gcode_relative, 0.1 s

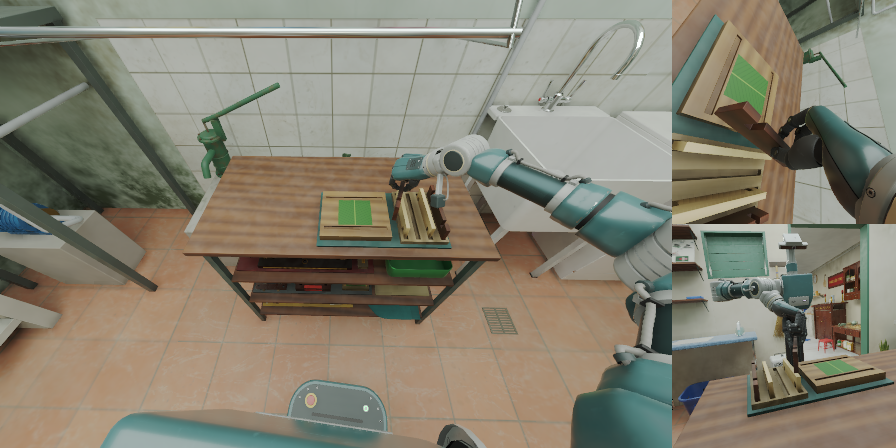R 662 -136 137, 43 -14 -89, 29 96 -1, 0, tips 21 38 125, 24 60 124, 5 34 76, -9 33 68, -19 34 61. Base. Camera 130 5 595, 62 7 -78, 12 -99 0

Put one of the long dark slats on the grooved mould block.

G91 G1 X2.2 Y8.3 Z-0.8 A0.0 B-0.1 C-4.1 S0.0
